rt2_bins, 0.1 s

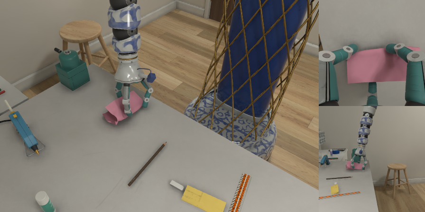R 704 -89 21, 21 23 -95, 87 -50 7, 62, tips 0 -41 147, 35 20 147, -30 20 145. Camera 1129 370 618, -56 -45 -69, -64 77 1

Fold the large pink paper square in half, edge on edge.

0 128 128 128 128 128 128 122 128 128 128 128 128 128 128 128 128
